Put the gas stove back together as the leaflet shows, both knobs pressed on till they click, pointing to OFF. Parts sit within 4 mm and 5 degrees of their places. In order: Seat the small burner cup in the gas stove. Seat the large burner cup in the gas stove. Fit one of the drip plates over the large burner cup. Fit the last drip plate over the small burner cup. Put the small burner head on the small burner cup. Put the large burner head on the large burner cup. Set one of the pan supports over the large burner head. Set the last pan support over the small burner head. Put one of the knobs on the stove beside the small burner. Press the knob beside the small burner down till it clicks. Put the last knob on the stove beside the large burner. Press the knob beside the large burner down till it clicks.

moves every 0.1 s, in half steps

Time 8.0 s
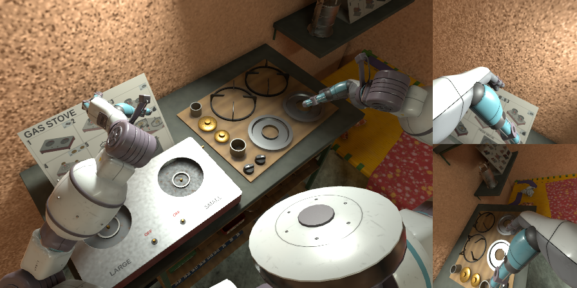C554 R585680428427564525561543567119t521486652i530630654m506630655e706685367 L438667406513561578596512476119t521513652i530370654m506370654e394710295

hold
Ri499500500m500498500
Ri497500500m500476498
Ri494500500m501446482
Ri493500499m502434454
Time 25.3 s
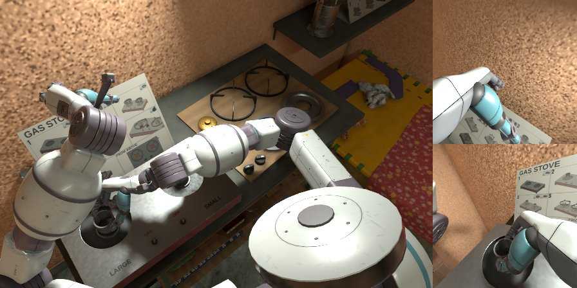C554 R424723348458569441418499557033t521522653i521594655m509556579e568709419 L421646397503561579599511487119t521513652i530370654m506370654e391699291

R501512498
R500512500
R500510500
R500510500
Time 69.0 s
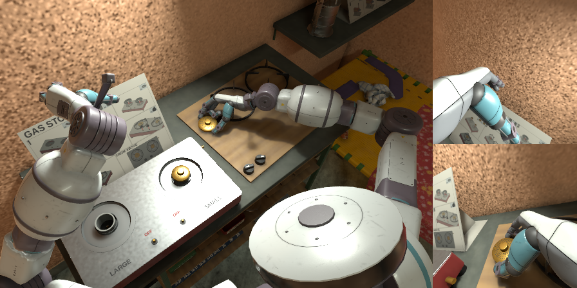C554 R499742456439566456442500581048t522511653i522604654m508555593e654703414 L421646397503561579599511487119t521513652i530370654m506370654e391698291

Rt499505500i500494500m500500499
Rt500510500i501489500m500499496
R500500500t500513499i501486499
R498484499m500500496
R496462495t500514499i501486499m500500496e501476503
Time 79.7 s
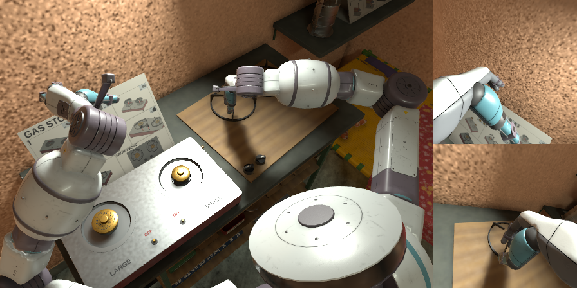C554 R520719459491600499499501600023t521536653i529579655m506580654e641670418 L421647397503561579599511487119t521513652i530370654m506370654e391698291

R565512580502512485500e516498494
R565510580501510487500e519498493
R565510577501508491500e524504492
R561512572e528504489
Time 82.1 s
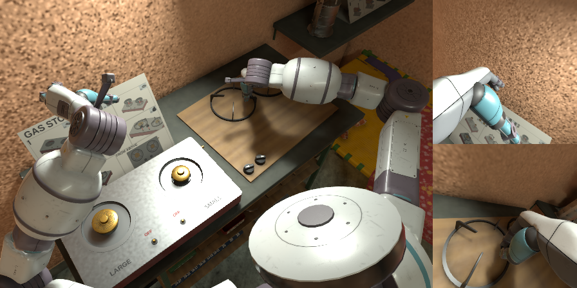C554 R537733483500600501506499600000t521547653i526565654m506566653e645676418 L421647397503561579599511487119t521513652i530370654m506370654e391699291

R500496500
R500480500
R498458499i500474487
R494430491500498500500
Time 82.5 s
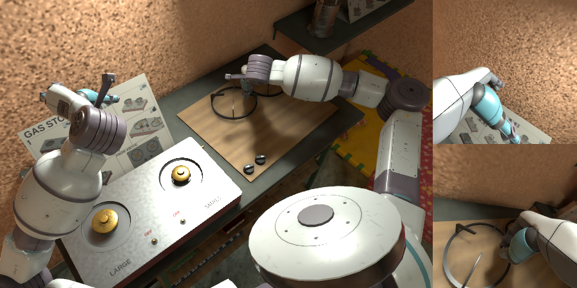C554 R537729484500600501507499600000t522547653i529565655m506565653e645674417 L421647397503561579599511487119t521513652i530370654m506370654e391699291

R485408483502494501500
R471402467502490501500e490456496
R458408454499486502500
R448424443499478502500
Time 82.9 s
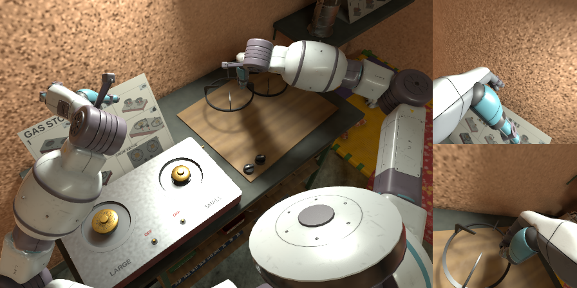C554 R531710477500600501499499600000t522547653i530565655m507565653e643666417 L421646397503561579599511487119t521513652i530370654m506370654e391698291

R444440436501474503500
R438452430501472503500
R434462425500470504500e477478502
R431470423500468504500
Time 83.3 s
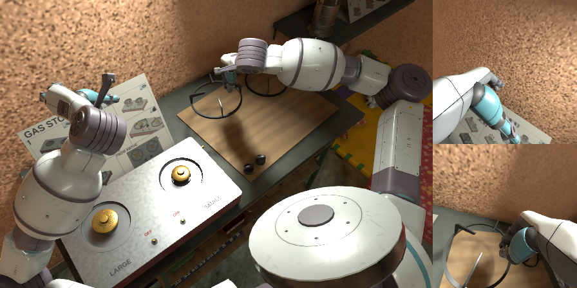C554 R518699462498600502478498598000t522547653i530565655m507565653e639661417 L421647397503561579599511487119t521513652i530370654m506370654e391699291

R429476422500470504500
R429484422498470503500
R429488422498470503500
R429492422498470503500e461494509
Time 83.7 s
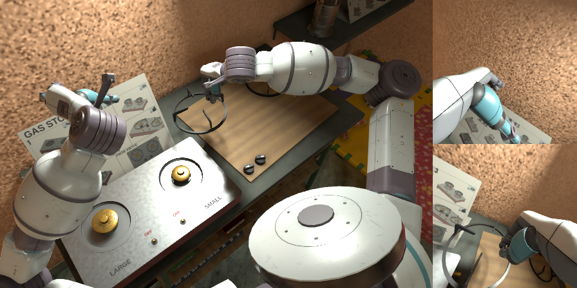C554 R502695445497600502456497590000t522547653i530564655m507565653e631659419 L421647397503561579599511487119t521513652i530370654m506370654e391699291

R430494420498470503500e460492507
R430496420498470503500e457496508
R429496422500470504500e452498508
R427498421498470503500e448496507
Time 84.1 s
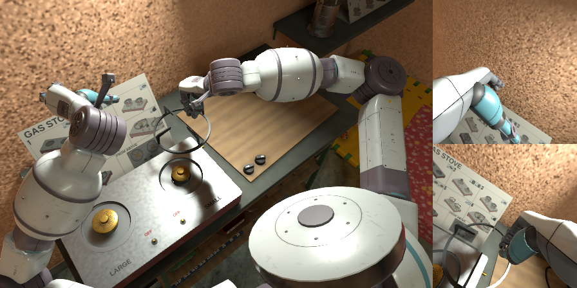C554 R484695425495600500435496576000t522547653i530565655m507565653e620658421 L421647397503561579599511487119t521513652i530370654m506370654e391699291

R427496421497470505500e448500507
R429496422497470505500e442502506
R430498420498470503500e440502505
R429498422498468503500e438504504
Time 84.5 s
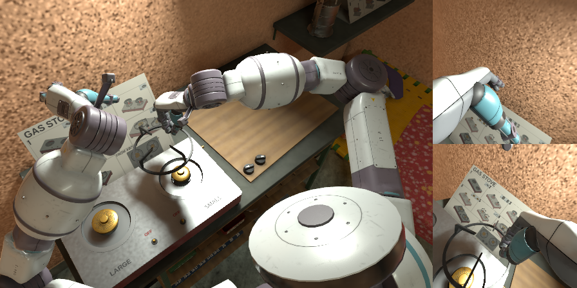C554 R469695407494600498419496559000t522547653i530565655m507565653e607657422 L421647397503561579599511487119t521513652i530370654m506370654e391699291

R429498422498468503500e437506502
R429500422496470502500e433506500
R427500421495470504500e428506497
R427502421495470504500
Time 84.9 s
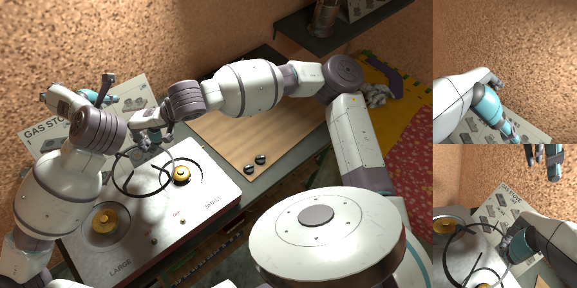C554 R453695390493600495408496538000t522547653i530565655m507565653e591657422 L421646397503561579599511487119t521513652i530370654m506370654e391698291

R428502423498470503500
R429508422498470503500
R429512422496472502500
R431518423496476502500
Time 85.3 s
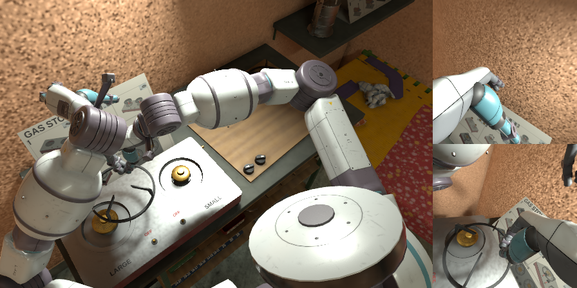C554 R437697372494600493402495517000t522547653i530565655m507565653e573661419 L421647397503561579599511487119t521513652i530370654m506370654e391698291

R433526427498480503500e425516480
R440540434498486503500
R452550446497492501500
R472550470
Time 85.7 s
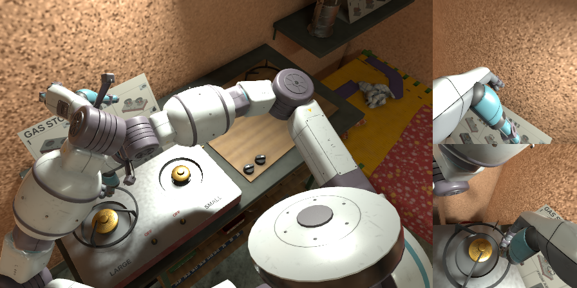C554 R425707359494599492400495508000t522547653i530565655m507565653e557665415 L421646397503561579599511487119t521513652i530370654m506370654e391699291

R490542489i498473486m500490495
R501522498
hold
R502498501499500502500
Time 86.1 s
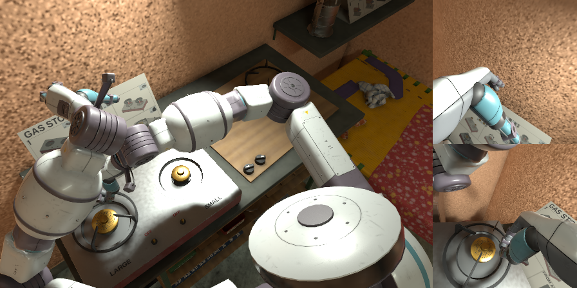C554 R424711358494599491401494508000t522547653i530564655m506565653e556668415 L421646397503561579599511487119t521513652i530370654m506370654e391699291

hold
hold
R502502501496506502500
R504506500497510505500
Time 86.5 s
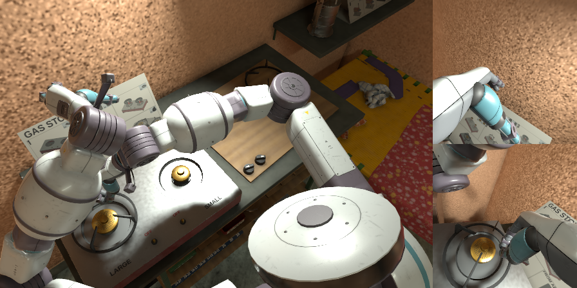C554 R424712359492599491401493511000t522547653i530564655m506565653e556669415 L421647397503561579599511487119t521513652i530370654m506370654e391699291

R504508500498508503500
R503508499
R500510500
R500510500
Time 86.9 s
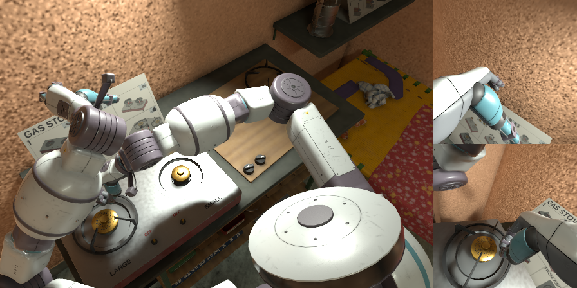C554 R425714358491599491401492514000t522547653i530564655m506565653e557670416 L421647397503561579599511487119t521513652i530370654m506370654e391699291

R500508500
R502506501
R500504500
R500504500
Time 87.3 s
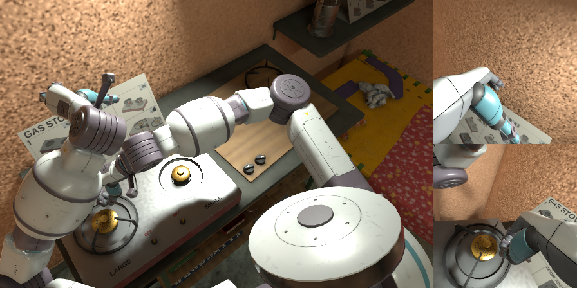C554 R425716359491599491401492514000t522547653i530564655m506565653e557671416 L421647397503561579599511487119t521513652i530370654m506370654e391699291

R500504500
R500504500
R500498500
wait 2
Rm501491496
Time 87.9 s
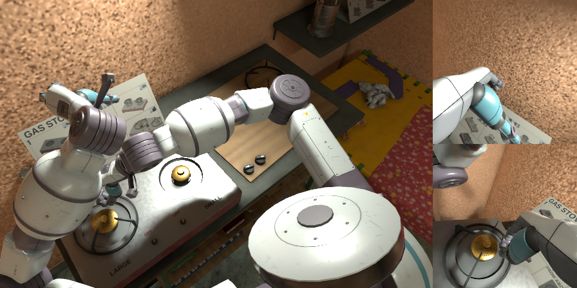C554 R424717359491599491401492514000t522547653i530564655m506565653e557671416 L421647397503561579599511487119t521513652i530370654m506370654e391699291

hold
hold
R501502498500500500500t503523491i499483492m500494497
Rt500504499i500497499m500499500
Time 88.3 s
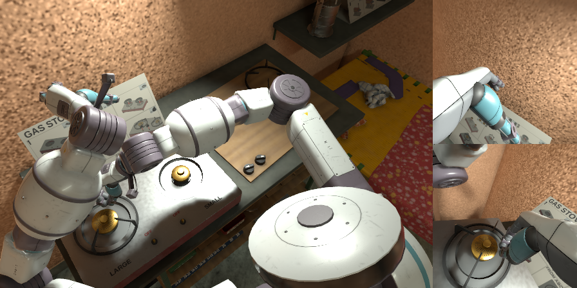C554 R425717359491599491401492514000t522547653i531565655m506566654e557671416 L421646397503561579599511487119t521513652i530370654m506370654e391699291

Rt500499500i499500500m499500500
Ri499500500m500500499
Rt500500499i500500499m500501499
Rt500499500i500501500
R500496500t500496500i500504499m500504500
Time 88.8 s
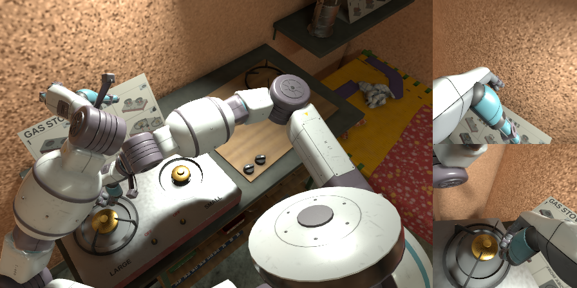C554 R425717358491599491401492514003t522545653i530567655m506568653e557671416 L421647397503561579599511487119t521513652i530370654m506370654e391699291

R500486500t500492500i500511499m500509501
R500470500t500490500i500514499m500512501
R502458504t500494500i500510500m500508501
R518454521500502500500t499498500i500504500
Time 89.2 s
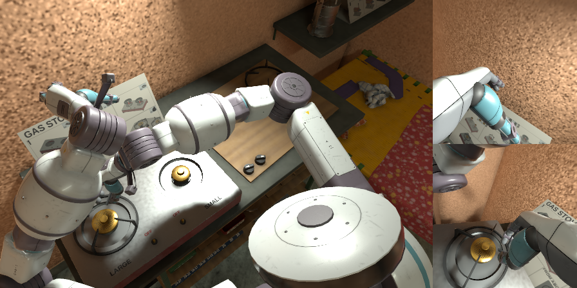C554 R425711359491599491401492514024t522535653i530580654m506579654e557669416 L421647397503561579599511487119t521513652i530370654m506370654e391699291

R539458539500504500500m500501500
R559470559500506500500
R571482571501510498500
R575492576501514498500
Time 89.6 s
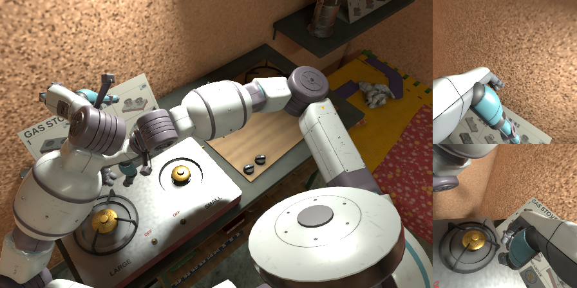C554 R436704370490599492402492519024t521536653i530580654m506580654e571666420 L421647397503561579599511487119t521513652i530370654m506370654e391699291

R575498576501518498500e588494518
R575504576501522498500e589490514
R575504576500524496500
R575508576500524496500
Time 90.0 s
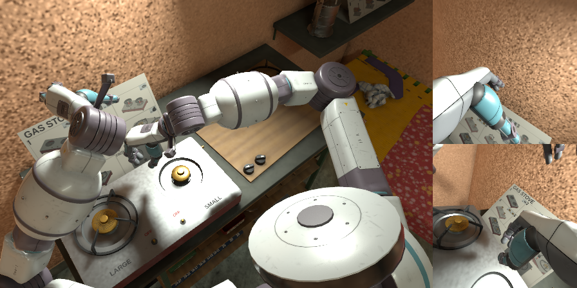C554 R453704387490599494406493534024t521536653i530580654m506580654e591665423 L421646397503561579599511487119t521513652i530370654m506370654e391699291

R573508575502524497500
R573510575502524497500
R573510575501524498500e579500498
R575512576501526498500
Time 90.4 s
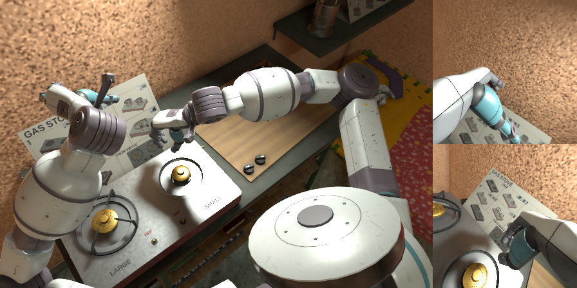C554 R469707404490599496414494550024t521536653i530580654m506580654e608667424 L421647397503561579599511487119t521513652i530370654m506370654e391699291

R575510576500526496500
R573510575500524496500
R573510575502524497500
R573512575502524497500e567504488
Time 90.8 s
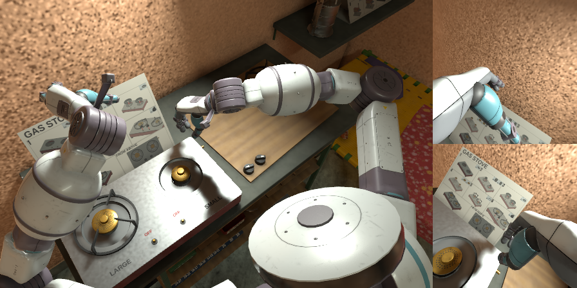C554 R486709421491600498425495566024t521536653i530580654m506580654e624669423 L421647397503561579599511487119t521513652i530370654m506370654e391699291

R573512575499524497500e564502486
R573510575501524498500e559506485
R573510575502524497500e552508486
R573510575500526496500e549510486
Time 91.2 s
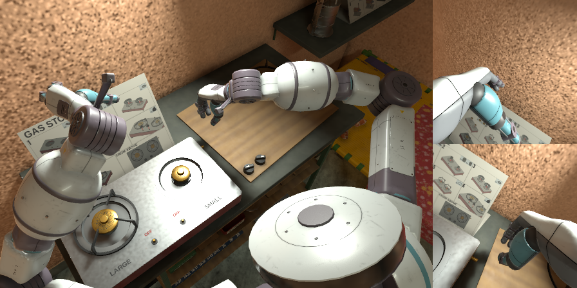C554 R502711437493600500438496578024t521536653i530580654m506580654e638670419 L421646397503561579599511487119t521513652i530370654m506370654e391699291

R573512575499526497500e550510485
R572510577501524498500e548508483
R575510576502524497500e541506484
R575512576500524496500e537508486
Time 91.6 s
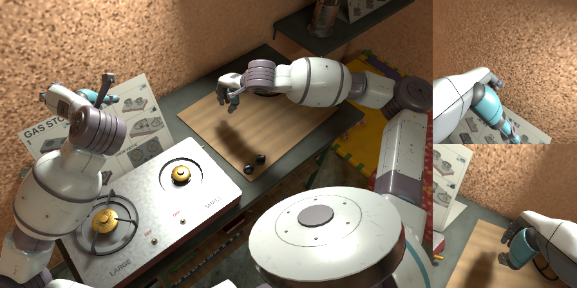C554 R519714454494600501454497589024t521536653i530580654m506580654e649672416 L421647397503561579599511487119t521513652i530370654m506370654e391699291

R573512575499524497500e536508485
R572510577501524498500e533506485
R573510575501526498500
R573510575499526497500
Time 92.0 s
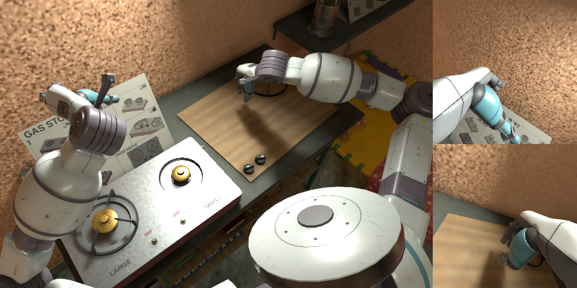C554 R533716469496600501469498595024t521536653i530580654m506580654e656674413 L421647397503561579599511487119t521513652i530370654m506370654e391699291

R573512575500524496500
R574512578502524497500
R574512578501524498500e517502492
R575510576501524498500e512498493
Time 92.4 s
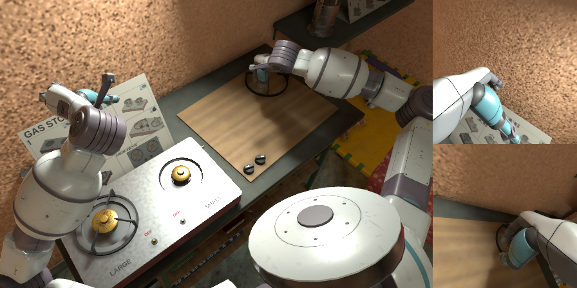C554 R551719488497600501489499599024t521536653i530580654m506580654e660676411 L421647397503561579599511487119t521513652i530370654m506370654e391699291

R573508575499522497500
R573510575499518497500
R572512577501514498500
R570510576503510499500
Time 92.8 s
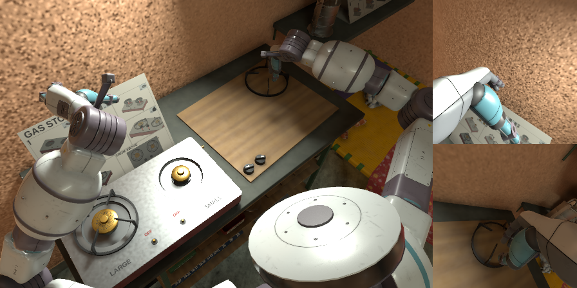C554 R566721502499600500503500600024t521536653i530580654m506580654e661678410 L421646397503561579599511487119t521513652i530370654m506370654e391699291

R562510566
R537506538501502498500e505496496
R513502513e501494498
hold
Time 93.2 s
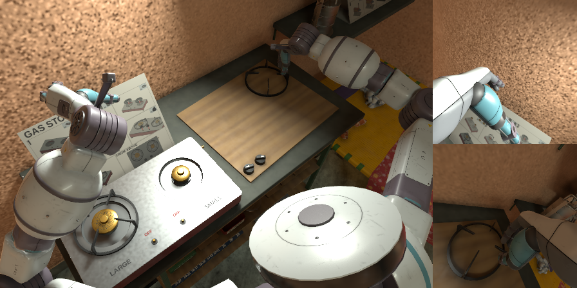C554 R577722514499600500506500600024t521536653i530580654m506580654e662678410 L421646397503561579599511487119t521513652i530370654m506370654e391699291

hold
hold
hold
R508502514
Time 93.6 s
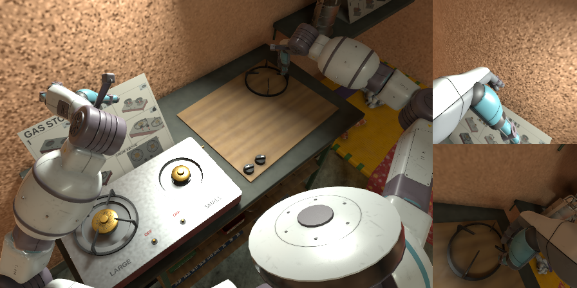C554 R577722514499600501506499600024t521536653i530580654m506580654e662678410 L421646397503561579599511487119t521513652i530370654m506370654e391699291

R516504527
R513504520
R505502508502500501500
hold
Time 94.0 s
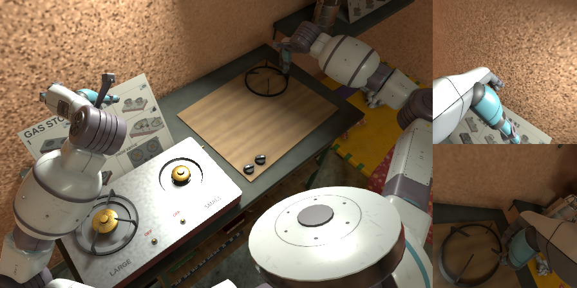C554 R579723518499600501506499600024t521536653i530580654m506580654e661678410 L421647397503561579599511487119t521513652i530370654m506370654e391699291

hold
hold
hold
R497508501t500502500i500498500m500497500
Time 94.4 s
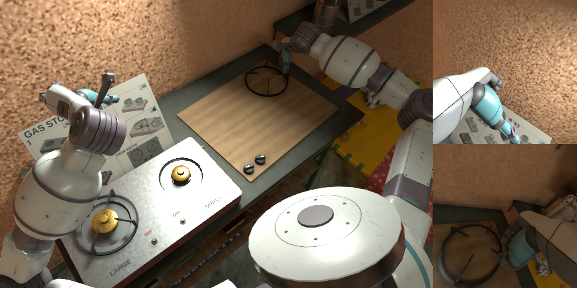C554 R579723518499600501506499600024t521536653i530580654m506580654e661678410 L421647397503561579599511487119t521513652i530370654m506370654e391699291

R496514500t500504500i500497500m500495500
R492524497
R489528498t500503500i500497500m500495500
R488532500497500501500t500503500i500497500m500495500
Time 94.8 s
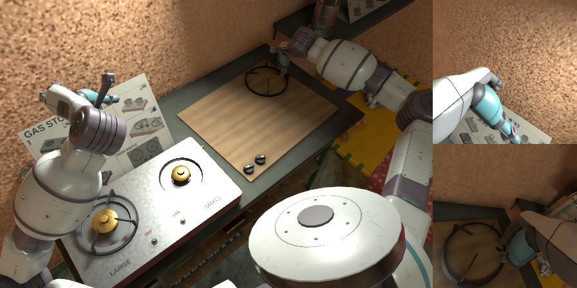C554 R577728517499600501506499600015t521540653i530577654m506574654e661680411 L421646397503561579599511487119t521513652i530370654m506370654e391699291

R488530500t500503500i500497500m500495500
R491524499500500500500t500503500i500497500m500495500
R496514500t500503500i500496500m500495500
Rt500503501m500500499
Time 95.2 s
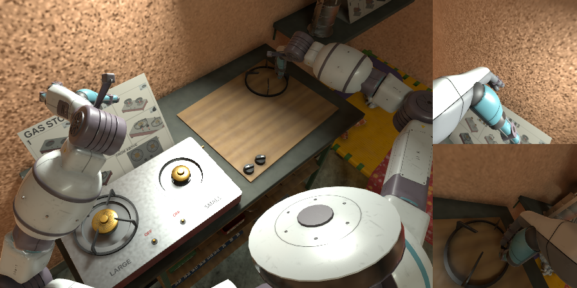C554 R575733517499600500506500600007t521543653i530572654m506568655e660682411 L421647397503561579599511487119t521513652i530370654m506370654e391699291

R500502500t500503500i500496500m500501499
Rt500504500i500496500m500502500
Rt500505500
Rt500502500i500496500
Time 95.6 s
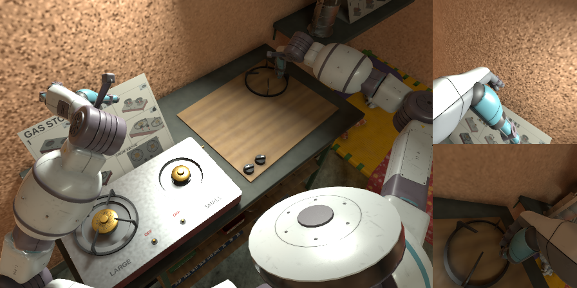C554 R575733517499600500506500600003t521546654i530569654m506570654e660682411 L421646397503561579599511487119t521513652i530370654m506370654e391699291

Ri500499500
Rt501514495i499492497m500495498
Rt503529488i499483492m501491496
R500498500t505538481i499476488m501488494
R496482495t505536482
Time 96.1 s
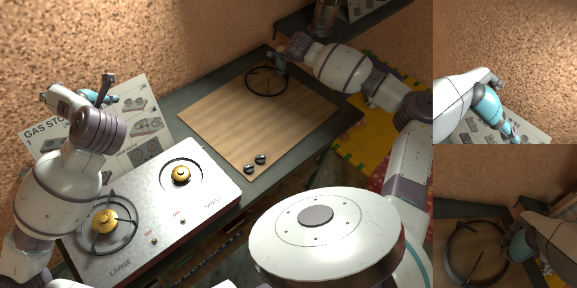C554 R575733517499600500506500600000t521549653i530567654m506568654e660682411 L421647397503561579599511487119t521513652i530370654m506370654e391699291

R490466486
R470456465500496500500m500489495
R450454440500494500500i501476488e502476497
R439454425502488501500
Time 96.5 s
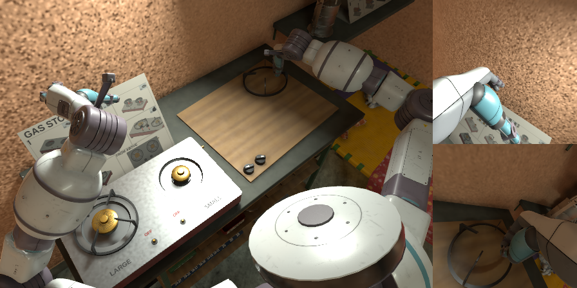C554 R569725510499600501504499600000t521550652i528568654m505567653e660679411 L421647397503561579599511487119t521513652i530370654m506370654e391699291

R436458421501480503500
R436464421498472503500
R436466421498468503500
R435466420498466503500
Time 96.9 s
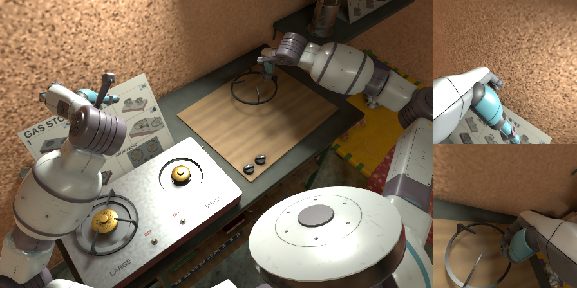C554 R557718495498600501488499599000t521550652i531567654m505568653e661677410 L421647397503561579599511487119t521513652i530370654m506370654e391699291

R433466419498464503500e501488498 Le498500499
R433466419500464504500e498486499
R433468419500464504500e494488501
R435468420497464505500e491490504
